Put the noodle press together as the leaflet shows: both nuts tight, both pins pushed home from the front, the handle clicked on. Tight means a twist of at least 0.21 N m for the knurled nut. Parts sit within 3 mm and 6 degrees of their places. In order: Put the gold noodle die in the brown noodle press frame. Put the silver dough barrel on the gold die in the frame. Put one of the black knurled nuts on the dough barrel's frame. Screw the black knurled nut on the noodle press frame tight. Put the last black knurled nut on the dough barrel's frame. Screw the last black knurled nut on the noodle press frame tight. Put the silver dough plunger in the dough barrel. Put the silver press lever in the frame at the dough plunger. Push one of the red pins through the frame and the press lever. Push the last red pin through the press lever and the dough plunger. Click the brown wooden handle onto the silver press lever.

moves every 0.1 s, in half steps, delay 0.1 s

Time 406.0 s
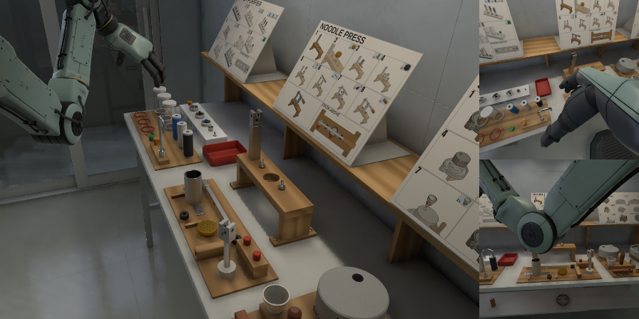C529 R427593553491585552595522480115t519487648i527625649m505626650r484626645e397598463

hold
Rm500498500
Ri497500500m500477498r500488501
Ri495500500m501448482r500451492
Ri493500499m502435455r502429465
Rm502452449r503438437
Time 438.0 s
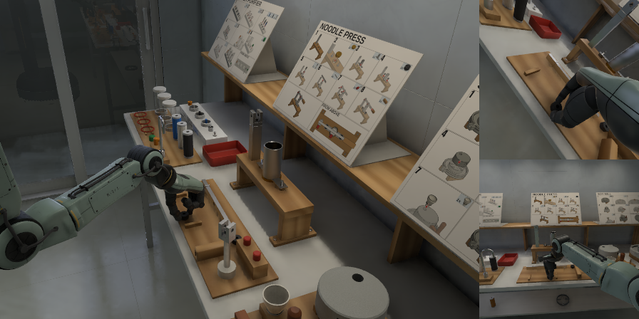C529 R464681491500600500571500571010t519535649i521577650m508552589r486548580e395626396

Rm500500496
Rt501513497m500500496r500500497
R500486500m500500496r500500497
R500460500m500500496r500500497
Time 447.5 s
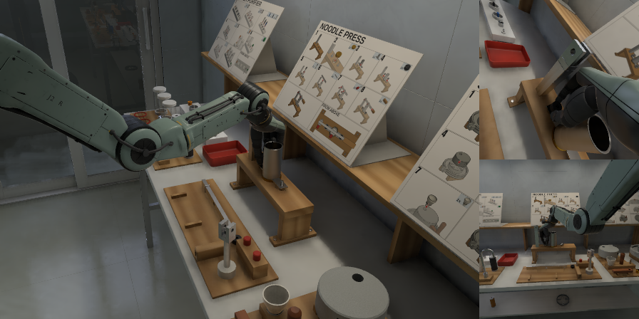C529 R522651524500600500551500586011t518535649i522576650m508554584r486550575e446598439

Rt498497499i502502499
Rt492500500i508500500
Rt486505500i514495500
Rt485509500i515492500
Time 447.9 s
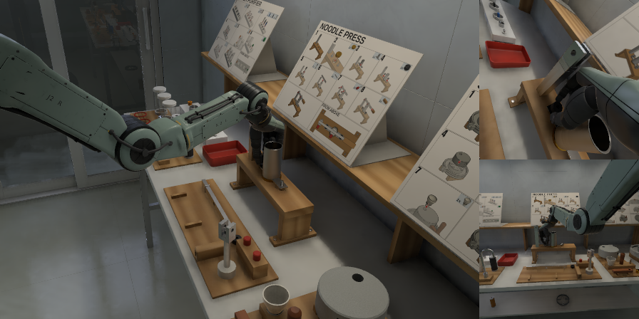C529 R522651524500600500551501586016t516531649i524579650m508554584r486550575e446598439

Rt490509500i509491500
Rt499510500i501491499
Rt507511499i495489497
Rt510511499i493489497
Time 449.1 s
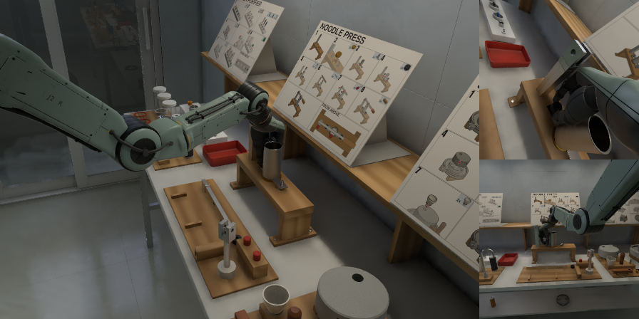C529 R522651524500600500551500586007t511537649i528573650m508554584r486550575e446598439

Rt509512497i497490497
Rt503499500i498502500
Rt502496500i500504500
Rt500496499i501504499
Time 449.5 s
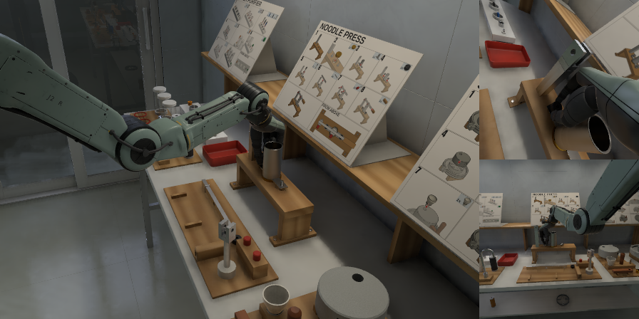C529 R522651524500600500551500586010t518535649i521576651m508554584r486550575e446598439

Rt495498499i506502499
Rt488502500i512498500
Rt484507500i515494500
Rt487509500i511491500
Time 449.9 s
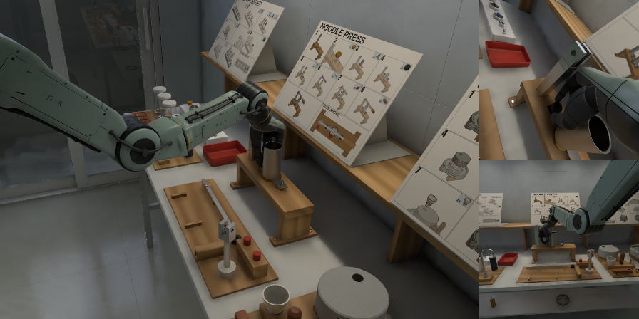C529 R522651524500600500551501586015t514532648i527579650m508554584r486550575e446598439

Rt496510499i504491499
Rt504511499i497490498
Rt509512499i494489497
Rt510506500i495491498
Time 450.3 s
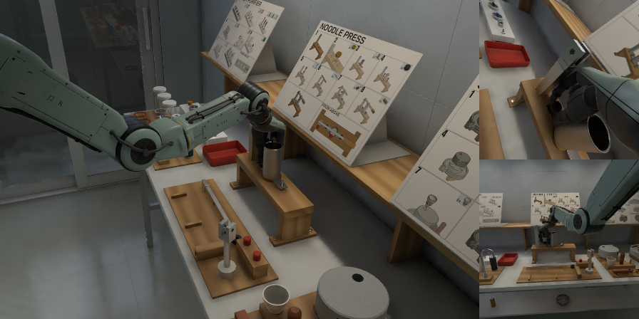C529 R522651524499600500552501586000t503543648i537569650m508554584r486550575e446598439

Ri495493498
Rt511506499
Rt512506499i494493497
Rt513506498i494493496
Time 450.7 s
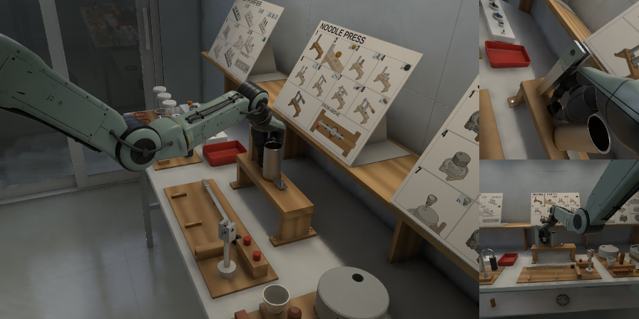C529 R522651524500600500551500586001t505542649i534569650m508554584r486550575e446598439

Rt514507498i493493496
Rt514508497i493492496
Rt514510498i494491497
Rt512511497i496490497
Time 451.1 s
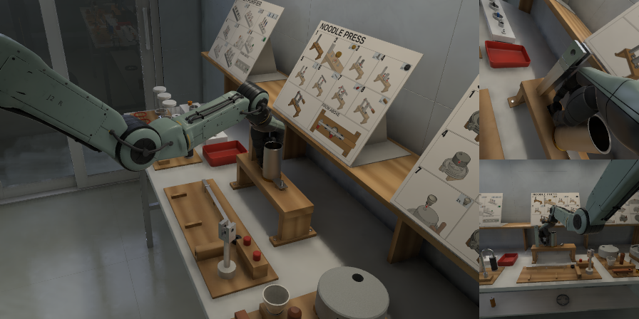C529 R522651524500600500551501586008t511537649i527574650m508554584r486550575e446598439

Rt506500500i497500500
Rt504497500i499503500
Rt502496500i500504500
Rt497498500i503502500
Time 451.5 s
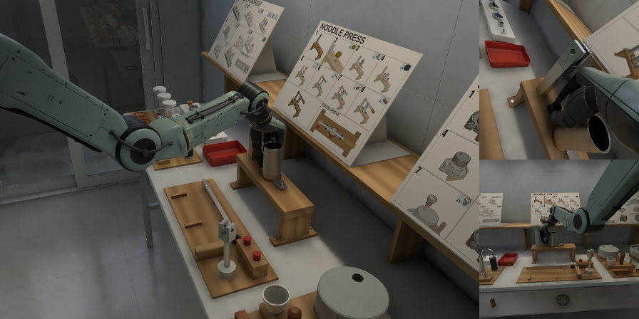C529 R522651524500600500551500586013t518534649i521577651m508554584r486550575e446598439

Rt490501500i510499500
Rt485506500i515494500
Rt485509499i514492499
Rt492509499i507491499
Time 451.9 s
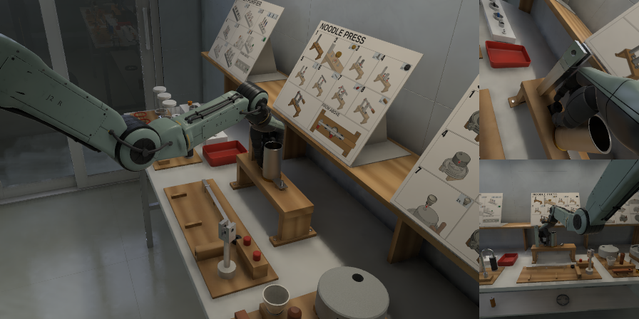C529 R522651524500600499551501586013t510533649i531578651m508554584r486550575e446598439

R498500501t501510499i499491498
Rt508511500i494489498
Rt509511499i493488497
Rt511506500i495491498
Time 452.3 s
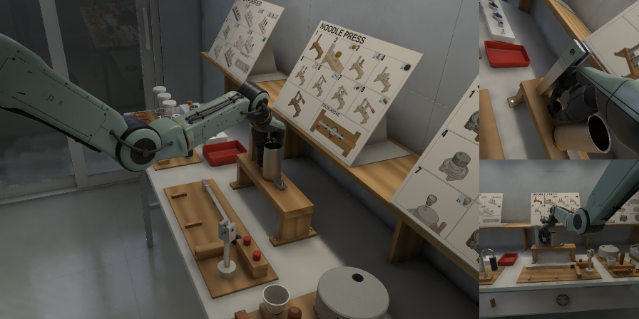C529 R522651524500600500552501586000t503543648i536569650m508554584r486550575e446598439

Ri496492497
Rt513505499i495493497
Rt513506498i493493496
Rt514506498i492493496
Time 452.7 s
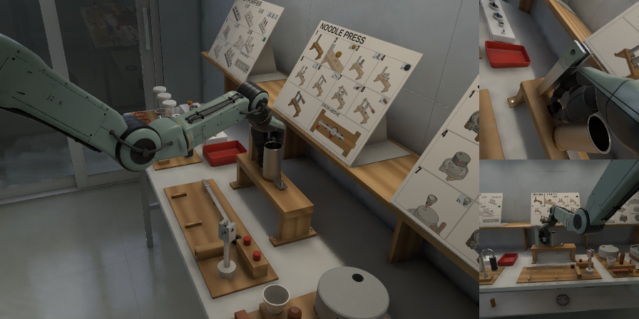C529 R522651524500600500551500586001t505541649i534570651m508554584r486550575e446598439

Rt515508498i493492496
Rt514509498i494491497
Rt513511497i496489496
Ri498488497
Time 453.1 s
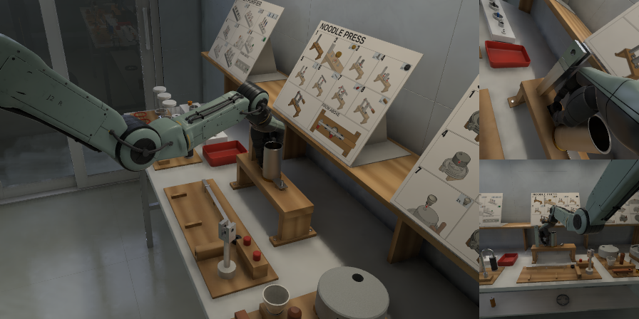C529 R522651524500600500551500586009t513536649i525575651m508554584r486550575e446598439

Rt503498499i498501499
Rt501495500i499504500
Rt499496500i502503500
Rt493499500i507501500
